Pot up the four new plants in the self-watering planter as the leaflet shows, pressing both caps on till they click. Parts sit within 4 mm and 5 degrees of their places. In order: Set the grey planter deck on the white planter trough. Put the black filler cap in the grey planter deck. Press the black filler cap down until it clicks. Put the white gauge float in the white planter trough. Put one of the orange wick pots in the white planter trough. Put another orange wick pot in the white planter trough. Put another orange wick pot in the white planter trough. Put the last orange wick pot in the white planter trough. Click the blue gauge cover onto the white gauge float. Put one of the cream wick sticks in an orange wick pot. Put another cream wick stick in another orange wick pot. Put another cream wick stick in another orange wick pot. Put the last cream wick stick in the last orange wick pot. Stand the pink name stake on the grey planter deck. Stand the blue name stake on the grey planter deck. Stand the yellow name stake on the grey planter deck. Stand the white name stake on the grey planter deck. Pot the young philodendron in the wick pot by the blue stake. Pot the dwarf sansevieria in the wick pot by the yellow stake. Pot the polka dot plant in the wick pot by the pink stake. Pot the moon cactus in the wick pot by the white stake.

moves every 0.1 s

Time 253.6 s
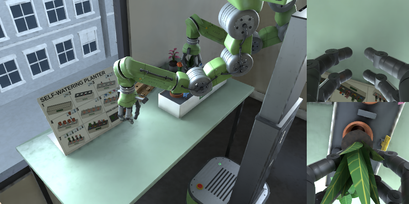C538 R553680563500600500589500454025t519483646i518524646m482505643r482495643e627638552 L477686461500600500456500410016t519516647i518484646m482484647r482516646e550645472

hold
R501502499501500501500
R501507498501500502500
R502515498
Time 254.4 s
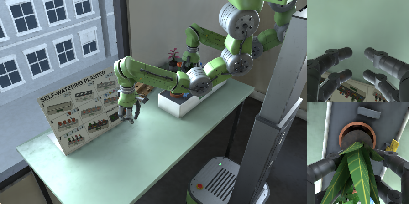C538 R553693562499600501589502454025t519483646i518524646m482505643r482495643e629645551 L477686461500600500456500410016t519516647i518484646m482484647r482516646e550645472

R502519500
R502513500
R501508500t500514495i500480494m500487494r500513494
R502505500t500505498i500493498m500495498r500505498
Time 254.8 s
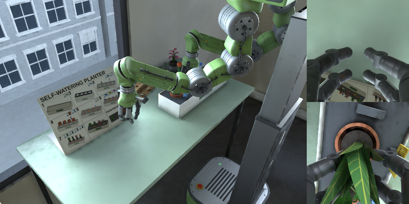C538 R553700562498600501589502454026t519483646i518524646m482505643r482495643e630649551 L477686461500600500456500410016t519516647i518484646m482484647r482516646e550646472

Rt500499500i500501500m500501500r500499500
Rt500499500i500501500
Rt500498500i500501500m500501500r500499500
Rt500498500i500501500m500502500r500498500
Rt500494500i500505500m500508501r500492501
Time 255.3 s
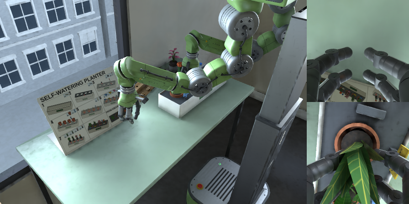C538 R553700562498600501589502454031t519480646i518527646m482508644r482492644e630649551 L477686461500600500456500410016t519516647i518484646m482484647r482516646e550646472

Rt500487500i500511500m500520502r500480502
Rt500479500i500515500m500525502r500475502
Rt500486500i500513500m500522501r500479501
Rt500495500i500506500m500513501r500487501
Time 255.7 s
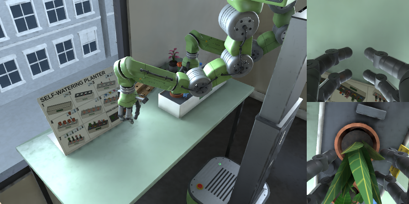C538 R553700562498600501589502454063t519461646i518540647m482531646r482469646e630649551 L477686461500600500456500410016t519516647i518484646m482484647r482516646e550646472

Ri500501500
Ri500497500m500503500
Ri500496500r500498500
Rm500501500
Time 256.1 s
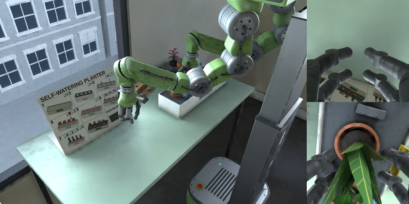C538 R553700562498600501589502454061t519462646i518539647m482538646r482462647e630649551 L477686461500600500456500410016t519516647i518484646m482484647r482516646e550646472

Rr500499500
hold
R501498500
R501493500
R501486500
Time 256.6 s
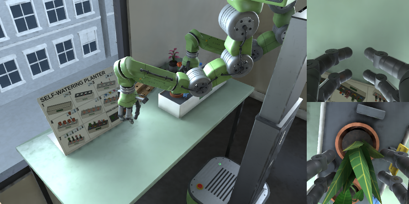C538 R553699562498600501589502454061t519462646i518539647m482538647r482462647e630649551 L477686461500600500456500410016t519516647i518484646m482484647r482516646e550646472

R502476500
R502467500
R501463500
R501463500
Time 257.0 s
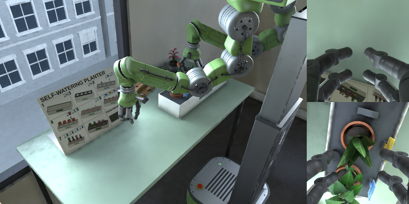C538 R553684562498600501589503454061t519462646i518538647m482538647r482462647e629644551 L477686461500600500456500410016t519516647i518484646m482484647r482516646e550646472

R501462502500501500500
R501464505501503500500t500497500i500503500m500503500r500497500
R500472511502508501500t500492500i500508500m500509500r500491500
R499481517502512502500t500487500i500514500m500514500r500486500
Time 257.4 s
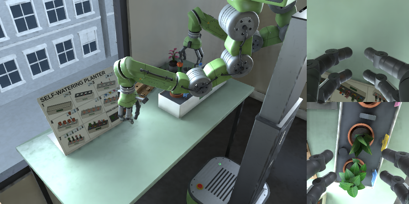C538 R553671565496600503585505447071t519456646i518543647m482543647r482457647e627636552 L477686461500600500456500410016t519516647i518484646m482484647r482516646e550646472

R499487521503515503500t500487500i500514500m500514500r500486500
R499490523503517503500i500509500
R499493524503517503500
R499494524504517504500
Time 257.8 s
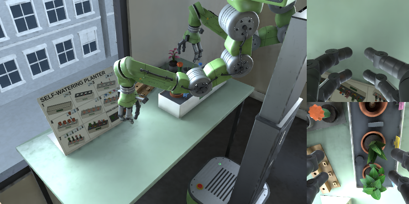C538 R551667576493599509568511428093t519446646i518554647m482555647r482445647e625635554 L477686461500600500456500410016t519516647i518484646m482484647r482516646e550646472

R499495525504518505500
R498496524503517505500
R499498525503517505500e496503505
R499498525503517505500e497501505
